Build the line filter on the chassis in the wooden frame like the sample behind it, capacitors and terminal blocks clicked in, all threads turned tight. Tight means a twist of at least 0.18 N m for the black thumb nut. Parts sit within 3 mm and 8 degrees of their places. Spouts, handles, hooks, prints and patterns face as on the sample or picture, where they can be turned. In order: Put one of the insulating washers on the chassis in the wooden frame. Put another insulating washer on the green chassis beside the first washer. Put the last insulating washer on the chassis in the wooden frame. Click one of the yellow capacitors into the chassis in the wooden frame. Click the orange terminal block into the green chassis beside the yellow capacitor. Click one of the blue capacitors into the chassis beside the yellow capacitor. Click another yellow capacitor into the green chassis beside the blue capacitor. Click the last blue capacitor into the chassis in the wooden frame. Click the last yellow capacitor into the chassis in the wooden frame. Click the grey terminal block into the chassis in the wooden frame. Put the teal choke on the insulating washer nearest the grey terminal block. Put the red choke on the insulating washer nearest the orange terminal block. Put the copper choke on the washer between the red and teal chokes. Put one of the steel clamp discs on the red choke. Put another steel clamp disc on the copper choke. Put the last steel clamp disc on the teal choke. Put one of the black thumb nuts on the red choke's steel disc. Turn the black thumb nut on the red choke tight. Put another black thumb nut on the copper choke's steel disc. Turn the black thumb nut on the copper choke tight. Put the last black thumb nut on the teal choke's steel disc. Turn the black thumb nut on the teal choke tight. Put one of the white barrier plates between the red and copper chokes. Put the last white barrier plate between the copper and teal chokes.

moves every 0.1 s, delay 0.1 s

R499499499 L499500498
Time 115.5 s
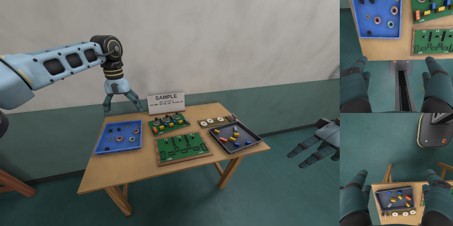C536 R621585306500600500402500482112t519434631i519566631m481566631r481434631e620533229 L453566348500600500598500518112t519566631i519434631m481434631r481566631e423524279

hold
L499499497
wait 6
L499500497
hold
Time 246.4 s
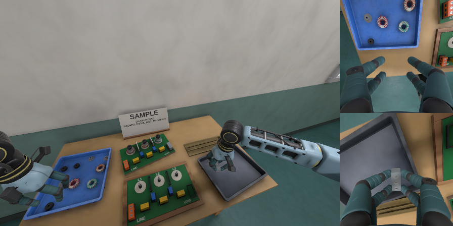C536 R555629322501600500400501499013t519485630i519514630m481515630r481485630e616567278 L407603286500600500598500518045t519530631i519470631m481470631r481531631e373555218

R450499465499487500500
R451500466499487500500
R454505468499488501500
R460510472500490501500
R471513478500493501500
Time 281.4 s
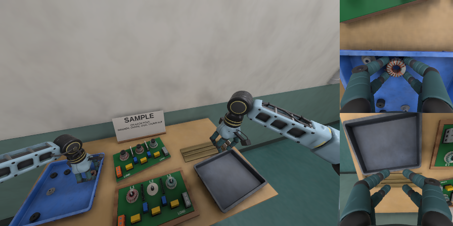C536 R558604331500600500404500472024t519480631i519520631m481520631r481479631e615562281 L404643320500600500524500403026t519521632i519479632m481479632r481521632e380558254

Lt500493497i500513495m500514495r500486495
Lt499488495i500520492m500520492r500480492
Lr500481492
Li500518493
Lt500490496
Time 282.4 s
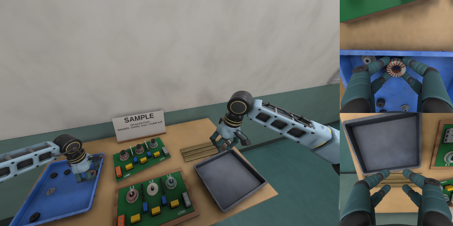C536 R558604331500600500404500472024t519480631i519520631m481520631r481479631e615562281 L404642320500600500524500403022t519519630i519480631m481480631r481519631e380557253

L501470499
L505464498500495500500
L512464497500487500500
L523471495500472500500
L534480493500459500500
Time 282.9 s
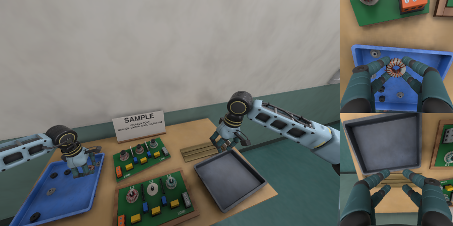C536 R558604331500600500404500472024t519480631i519520631m481520631r481479631e615562281 L407629320500600500534500406022t519519630i519480631m481480631r481519631e379553251

L544489490500448500500
L550495489500441500500e509494516
L552498488500437500500e512493520
L553500487500436499500e513493521
L553500488500435499500e515495523
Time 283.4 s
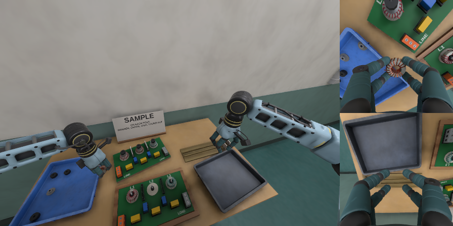C536 R558604331500600500404500472024t519480631i519520631m481520631r481479631e615562281 L427625316499600500592501461022t519519630i519480631m481480631r481519631e382550256

L553500488500435499500e517494524
L553499488500435499500
L553499488500436499500
L553499488500436500500
L552500488500435500500
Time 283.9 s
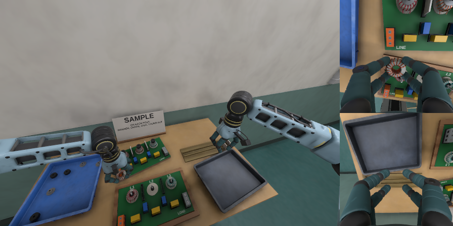C536 R558604331500600500404500472024t519480631i519520631m481520631r481479631e615562281 L450625311500600500583500555022t519519630i519480631m481480631r481519631e390547266

L552500487500435500500e532496528
L552500488501436499500e534496526
L549503488501440499500e534499524
L544506489500445499500e533502521
L533509492500458499500
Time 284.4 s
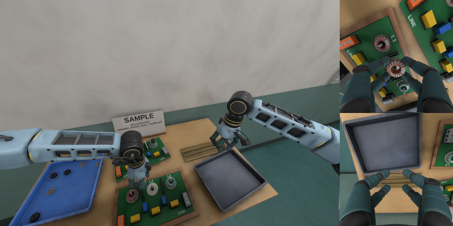C536 R558604331500600500404500472024t519480631i519520631m481520631r481479631e614562281 L473626306499600500503500600022t519519630i519480631m481480631r481519631e404546279

L522509494500471499500
L511506496500485499500t499491497m500519492
hold
hold
hold
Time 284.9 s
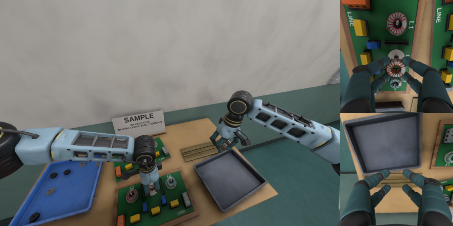C536 R558603331500600500404500472024t519480631i519520631m481520631r481479631e614562281 L481628304500600500469500595022t519519630i519481631m481481631r481519631e412547283

hold
hold
hold
L498500499
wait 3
L499502499500498500500
L499505499500497500500
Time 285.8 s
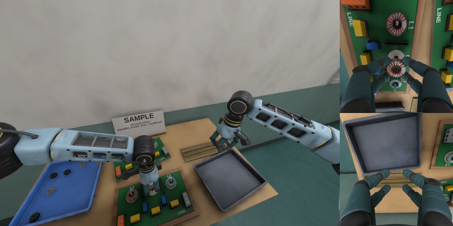C536 R558603331500600500404500472024t519480631i519520631m481520631r481479631e614562281 L481628304500600500469500595022t519519630i519481631m481481631r481519631e412547283

L499509499500497500500
L500513498
L500515498
L500517499
L499516499
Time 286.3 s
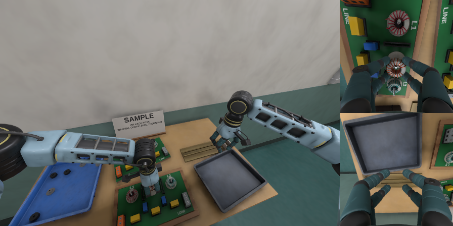C536 R558603331500600500404500472024t519480631i519520631m481520631r481479631e614562281 L481633304500600500466500594022t519519630i519481631m481481631r481520631e413550284

L499514499
L499511499
L499508499
hold
hold
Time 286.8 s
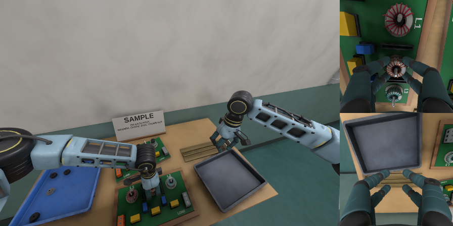C536 R558603331500600500404500472024t519480631i519520631m481520631r481479631e614562281 L481639304500600500466500594022t519519630i519481631m481481631r481519631e413553285

hold
Lt500493498i500514495m500514495r500486495
Lt500498500i500505499m500505499r500495499
Lt500501500i500499500m500499500r500501500
Lt500503500i500497500m500497500r500503500
Lt500503500i500497500m500497500r500503500
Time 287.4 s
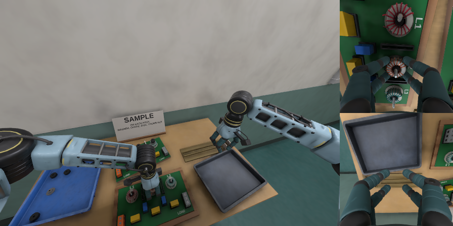C536 R558603331500600500404500472024t519480631i519520631m481520631r481479631e614562281 L481639304500600500466500594025t519521631i519479631m481479631r481521631e413553285

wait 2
Lm500499500
Lt500502500i500497500m500497500r500502500
Li500498500m500498500
Li500498500m500498500r500502500
Lt500501500r500502500
Lt499502500i500499500m500499500
Li500499500m500499500
L500499499i500499500
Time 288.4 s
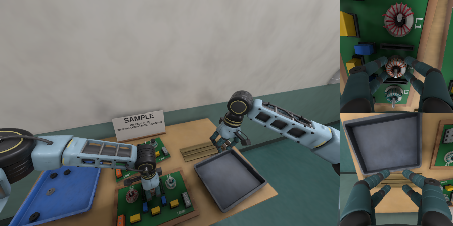C536 R558603331500600500404500472024t519480631i519520631m481520631r481479631e614562281 L481639304500600500466500594035t519526631i519474631m481474631r481526631e413553285

L500494499
L499488499
L499477499
L499469499
L499470499
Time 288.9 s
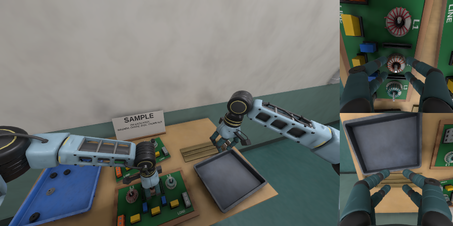C536 R558603331500600500404500472024t519480631i519520631m481520631r481479631e614562281 L481634304500600500466500594037t518527631i519474631m481474631r481526631e413551284

L499477498
L500488499
hold
hold
L499499499
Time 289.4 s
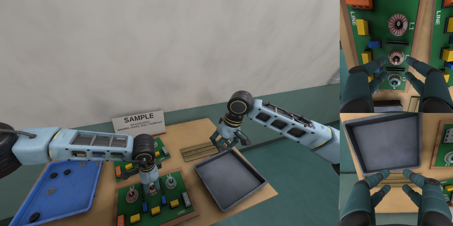C536 R558603331500600500404500472024t519480631i519520631m481520631r481479631e614562281 L481627304500600500466500594037t518527631i519474631m481474631r481526631e411547283

hold
Li500499500m500499500r500501500
Lt500506502i500494502m500494502r500506502
Lt500519503i500481503m500481503r500519503
Lt500529503i500469502m500469502r500531502
Lt500529499i500467498m500467498r500533498
Lt500522497i500476497m500476497r500524497
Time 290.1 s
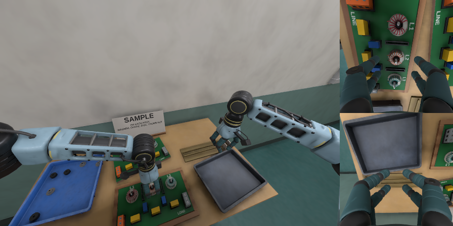C536 R558603331500600500404500472024t519480631i519520631m481520631r481479631e614562281 L481627304500600500466500594081t518550634i519452634m481452634r481548635e411547283

hold
hold
hold
L493497499t500495500i500505500m500505500r500495500
L484495499t500488500i500511500m500511500r500488500
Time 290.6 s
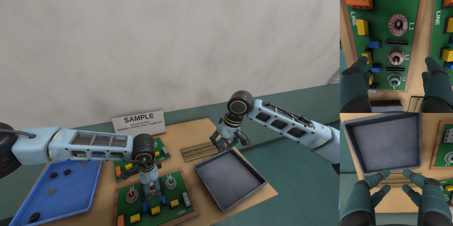C536 R558603331500600500404500472024t519480631i519520631m481520631r481479631e614562281 L481627304500600500466500594112t518566631i519435631m481435631r481566631e411547283

L469495499i500511500m500511500
L455497499t500490499i500510499m500510499r500490499e467494478
L443498499t500490499i500510499m500510499r500490499
L437499499t500489496i500511498m500511498r500490498
L434500499t500488489i500512492m500512492r500489492
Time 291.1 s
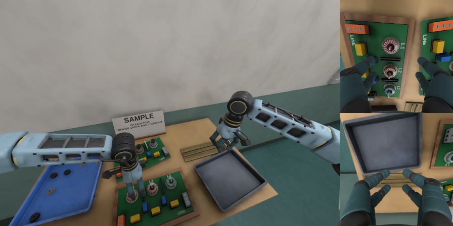C536 R558604331499600500404500472024t519480631i519520631m481520631r481479631e614562281 L464625304501600500466500594082t518548631i519450631m481450631r481549631e400545275

L432500498t500482483i500514486m500514486r500486486
L432500498t500485485i500516483m500516483r500484483
L432500499t499490489i500513486m500513486r500487486
L432500499t499494494i500509490m500509490r500490490
L432500499t500498497i500506494m500506494r500493494e479506456
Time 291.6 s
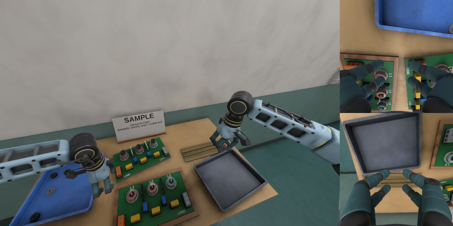C536 R558604331500600500404500472024t519480631i519520631m481520631r481479631e615562281 L434625304501600500466500594039t518527611i519472613m481472613r481529614e382548255

L432500499t500498498i500502497m500502497r500498497e484506460
L432500499t501500500i500500499m500500499r500501500e488506464
L432500499t500497499i500503499m500503499r500498499
L432499500t500499500i500501500m500501500r500500499
L432499499t500498499i500503499m500503499r500497498
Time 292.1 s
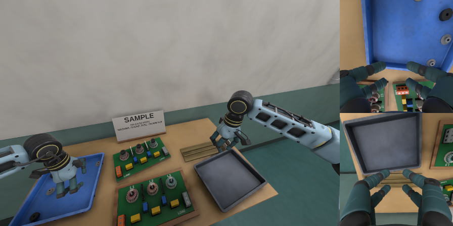C536 R558603331500600500404500472024t519480631i519520631m481520631r481479631e615562281 L405625304501600500466501594032t519523609i519476609m481476609r481525610e375551237

L433500499t500501500i500501500m500501500r500499500
L436506499m500500499
L442514499i500499500m500499500
L455526499
L470535500
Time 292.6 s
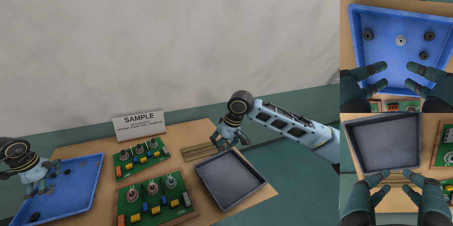C536 R558603331500600500404500472024t519480631i519520631m481520631r481479631e615562281 L377628304501600500466501594031t518524609i519477609m481477609r481523609e373554230

L484534500
L493526500
L498514500
L500506500501499501500
L501501499
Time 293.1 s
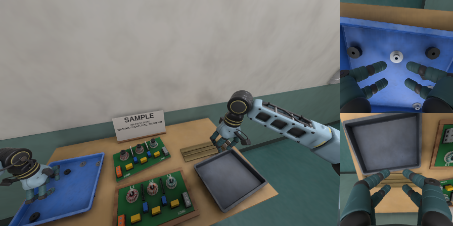C536 R558603331500600500404500472024t519480631i519520631m481520631r481479631e615562281 L371640304500600500466501594032t518524609i519476609m481476609r481523609e374557233

hold
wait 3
L501499500
L502499500
hold
L501499499
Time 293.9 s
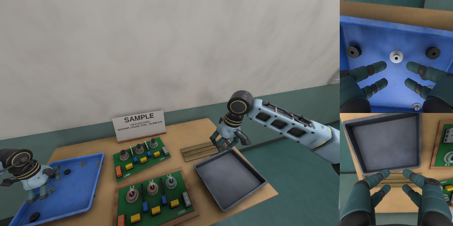C536 R558603331500600500404500472024t519480631i519520631m481520631r481479631e615562281 L371640305500600500465500594032t518524609i519476609m481476609r481523609e374557233

hold
hold
L500506499
L500512499
L501517499
L501516499
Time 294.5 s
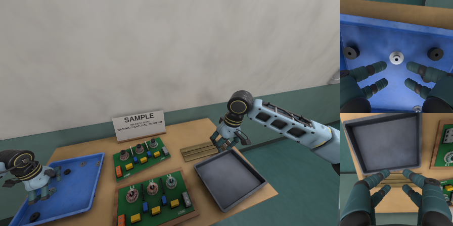C536 R558603331500600500404500472024t519480631i519520631m481520631r481479631e615562281 L371643305500600500465500594032t518524609i519476609m481476609r481523609e374557234

L501513499
L500510499
L500507499
L500504499
hold
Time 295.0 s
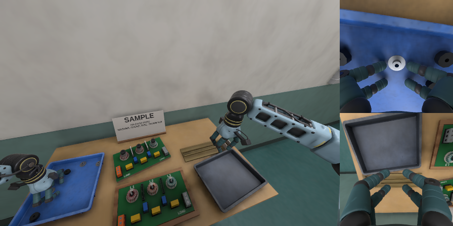C536 R558603331500600500404500472024t519480631i519520631m481520631r481479631e615562281 L371648304500600500465500594032t518524609i519476609m481476609r481523609e374558236

hold
Lt500489500i500511500m500511500r500489500
Lt500498499i500502499m500502499r500497499
Lt500497498i500505497m500505497r500495497
Lt500496497i500508496m500507496r500493496
Li500508497m500508497
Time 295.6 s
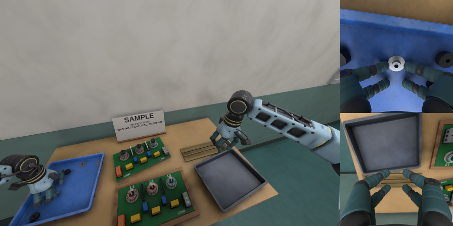C536 R558603331500600500404500472024t519480631i519520631m481520631r481479631e615562281 L371649304500600500465500594022t518519608i519481607m481482607r481518607e374558236

hold
hold
Lm500501500r500499500
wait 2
L501496499
L501490499
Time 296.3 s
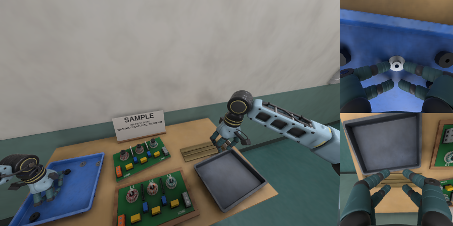C536 R558603331500600500404500472024t519480631i519520631m481520631r481479631e615562281 L371648304500600500465500594020t518518608i519483608m481489605r481511605e374558236

L500480500
L501471499
L506465499
L515465498
L529471498
